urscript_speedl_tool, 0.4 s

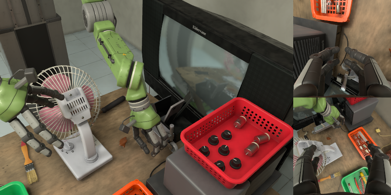R -208 433 423, 58 80 19, 22 8 -97, 126, tips 18 -74 147, 18 74 147, -18 74 147, -18 -74 147. L 38 631 510, 29 92 -26, -68 39 62, 11, tips 18 14 147, 18 -14 146, -18 -14 146, -18 13 146. Camera 1477, 2 64 77, 100 -2 0

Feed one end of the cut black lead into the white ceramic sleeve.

speedl(in_tool([-0.066, 0.007, 0.085, 0.00, 0.00, 0.00]), a=5) # right
rq_move(0) # right
set_thumb([0.000, 0.000, 0.000]) # right
set_index([0.000, 0.000, 0.000]) # right
set_middle([0.000, 0.000, 0.000]) # right
set_ring([0.000, 0.000, 0.000]) # right
speedl(in_tool([0.000, 0.042, 0.102, 0.00, 0.00, 0.00]), a=5) # left
rq_move(231) # left
set_thumb([0.000, 0.000, 0.000]) # left
set_index([0.000, 0.000, 0.000]) # left
set_middle([0.000, 0.000, 0.000]) # left
set_ring([0.000, 0.000, 0.000]) # left
